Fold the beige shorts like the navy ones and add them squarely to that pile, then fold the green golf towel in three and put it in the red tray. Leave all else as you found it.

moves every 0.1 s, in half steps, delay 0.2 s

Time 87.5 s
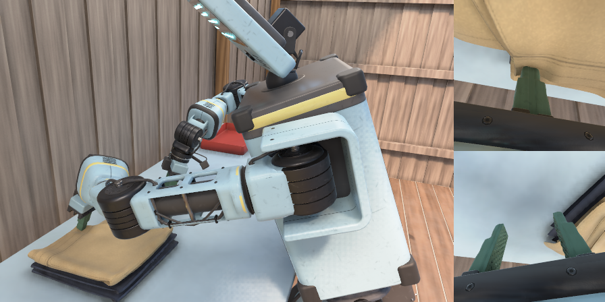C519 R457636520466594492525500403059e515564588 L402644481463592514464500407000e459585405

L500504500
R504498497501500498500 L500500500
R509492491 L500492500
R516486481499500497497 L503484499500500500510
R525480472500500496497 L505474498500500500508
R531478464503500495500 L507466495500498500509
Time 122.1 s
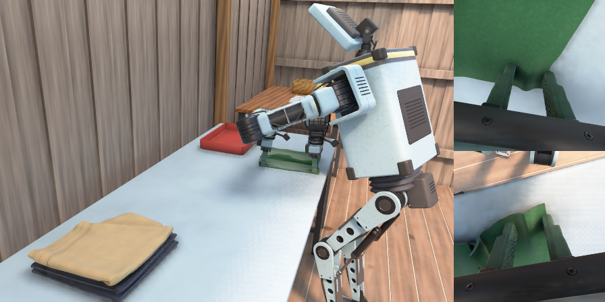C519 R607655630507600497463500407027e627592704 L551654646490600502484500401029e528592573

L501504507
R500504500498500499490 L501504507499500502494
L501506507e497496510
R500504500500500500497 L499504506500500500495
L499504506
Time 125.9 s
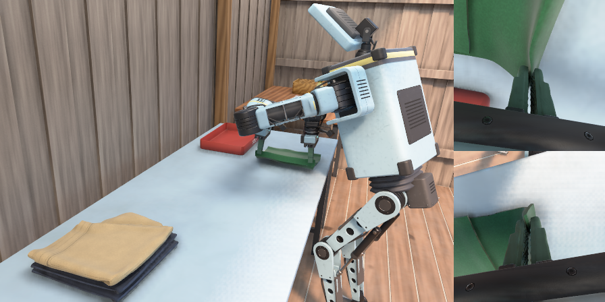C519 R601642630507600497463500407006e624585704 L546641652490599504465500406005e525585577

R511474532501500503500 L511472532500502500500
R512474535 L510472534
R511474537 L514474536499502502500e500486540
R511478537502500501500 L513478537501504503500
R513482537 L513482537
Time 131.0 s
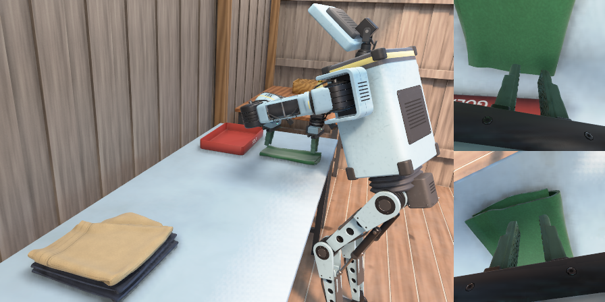C519 R611643660502600498447499415026e645584729 L558641681489599507447500415024e532587607

R500500504501534503504 L501500507497536496503
R501500503499534502500 L502500505497534496500
R503502504499532502504 L502500505497532496503
R502502505501532503500 L500500504497532496500e498488504
R502500505501532503503 L500500504497532496503
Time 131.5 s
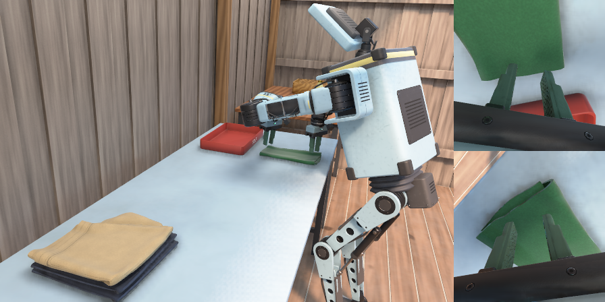C519 R611643661499600498422498438038e648586730 L559641682494600507422500438034e532585607

R503498504499530502500 L500500504497530496500
R501500503499528502504 L502502505499528497503
R500500504499528502500 L500500504499526497500
R502500505499528502503 L500500504497526496503
R503500504501526503500 L500500504499526497500
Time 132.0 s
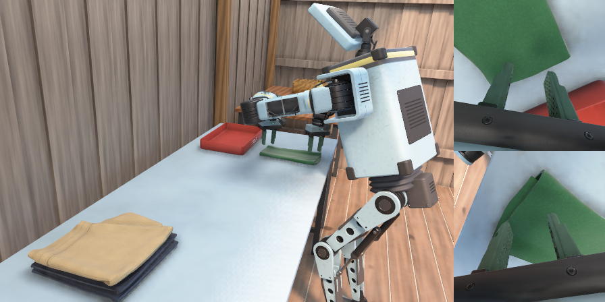C519 R612643662496600499406496465045e651590730 L559642684499600505406501465040e532584608

R501500503502524501503 L501500503499526497500
R501500503500524500500 L501500503497524496500
R501502503499524502500 L501500503498524499504
R503502504499522502500 L501502503498522499500
R503500504499520502505 L501502503499522497500
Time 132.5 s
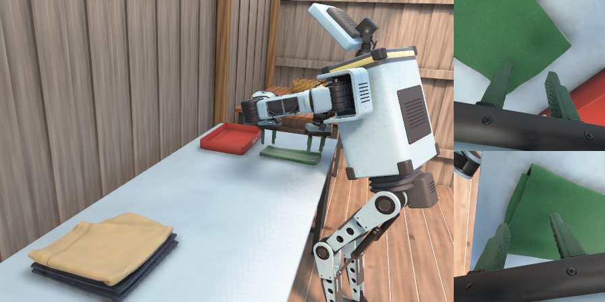C519 R612643663495600500401495487051e652591730 L559642685503600504401503487047e532583609

R501500503501520503500 L501500503499520497500
R499500502502520501500 L501500503498520499504
R501500503500518500500 L499500502498518499500
R501500503500518500504 L499500502499516497500
R501500503499516502500 L501500503499516497500e501492507
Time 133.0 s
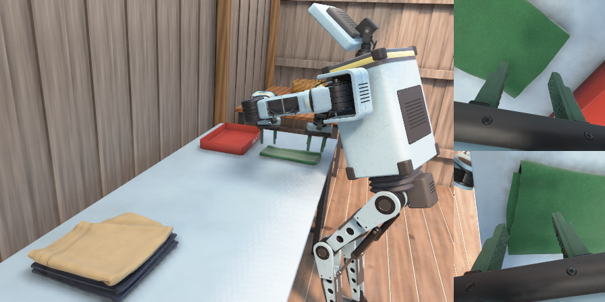C519 R613643664493600501401493508056e654594730 L559642686505600501400505509051e533583611

R502502501499514502500 L501502503498516499503
R501502503500514500500 L499502502498514499500
R501500503500514500503 L499502502498514499500
R501500503500512500500 L499500502498512499500
R501500503502512501500 L501500503499510497500
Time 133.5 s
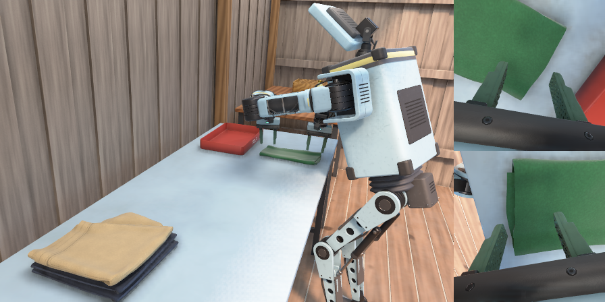C519 R613643665493600502403493523063e655595730 L559642686506600499403507523054e534582613

R502500501501510503500 L501500503501510498500
R500502500499508502500 L500502500500510500503
R500502500500508500500 L500502500498508499500
R499502502500508500503 L499502502498508499500
R499500502500508500500 L499500502500506500500
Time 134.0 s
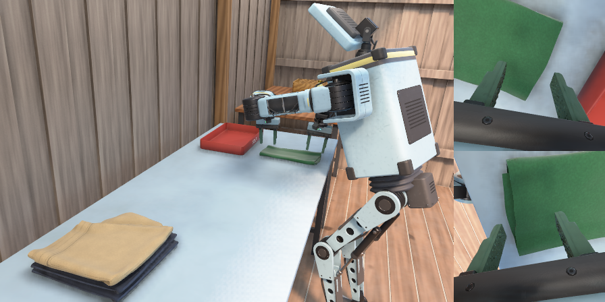C519 R613643665492600503406492532063e656597729 L559642687508600497406508532057e534582614

R502500501500506500500 L500502500500504500500
R500500500500504500500 L500502500500504500500
R500502500 L502502501500504500500
R500502500500502500500
R500504500 L500504500
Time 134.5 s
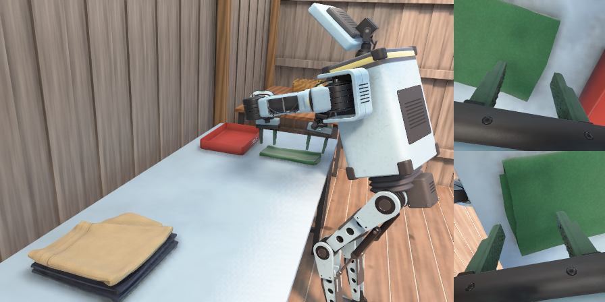C519 R613643665492600503407492536066e656597729 L559643687507600497407508537057e534582614

R500518500 L500520500
R502532501 L500534500
R502534501 L500534500
R500526500 L500526500
R498518499 L500518500
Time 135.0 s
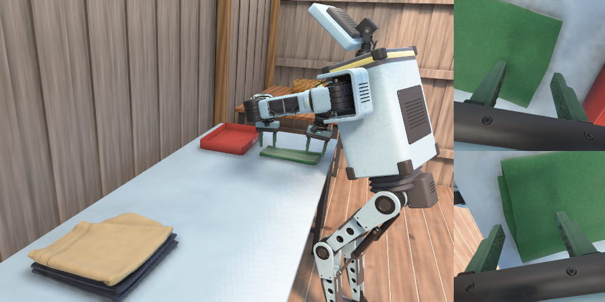C519 R613648665492600503407492537066e657599729 L559648687507600497407508537057e535584614

R500514500 L498514499
R500512500 L499512497
R500512500 L501512498
R500512500 L500512500
R500512500 L500512500
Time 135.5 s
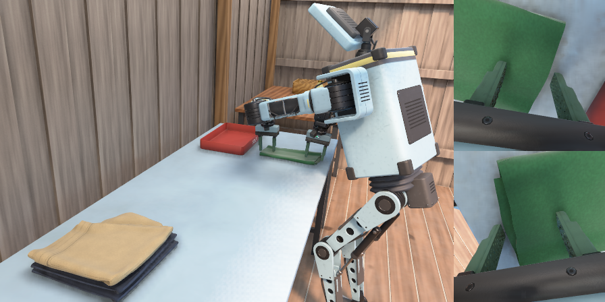C519 R613653665492600503407492537066e659601728 L559652687507600497407508537057e536586614

hold
L500506500
R500504500500500500497
R500504500500500500490 L500506500500502500500
hold
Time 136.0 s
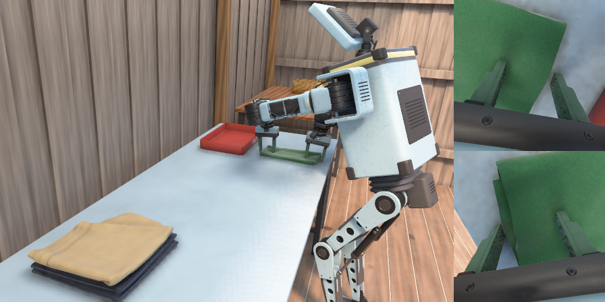C519 R613654665492600504408491537063e659602728 L559654687508600497407508537057e536587614

R503504499499500497509
hold
hold
hold
R497504501500500500492 L503506499499498497496
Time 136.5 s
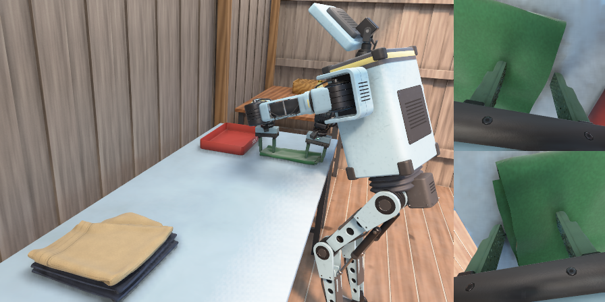C519 R613655665492600504408491537066e659602728 L559654687508600497408509538057e537587614

R495504502500500500490 L504506497497498492491
R495504502500498500500 L504506497496500494500
R495504502500498500490 L503506499499500497493
R494504504500500500490 L504506497499500497500
R496504503500500500494 L502506496498500499495
R495504502499500502500 L504506497498500499500
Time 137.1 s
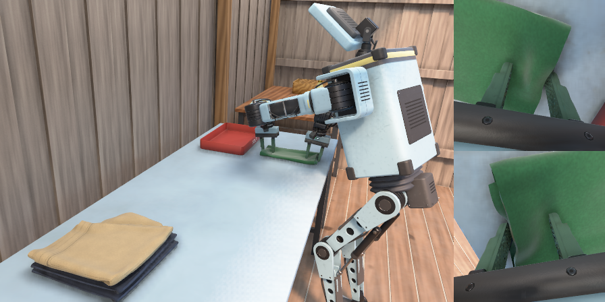C519 R612654666490599504408489537046e659602728 L561654686513599495408514537042e537588614

R496506503501500503494 L503506499499500497495
R494504504 L504506497497500496500
R496504503502500501493 L504506497497498496494
R494504504501500503500 L504506497
R496506503501500503494 L504506497499500497495
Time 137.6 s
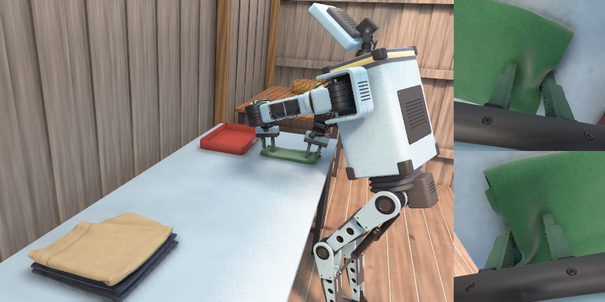C519 R610654666487599505408486537034e659601728 L562654686516598493409518537033e537588615

R495504502502500505500 L505504498
R495504502502500505490 L504504497500500500490e496496500
R494504504503500504490 L506504496499500502490
R494504504500500500492 L506504496499500502492
R495504502500500500492 L505504498500500500492
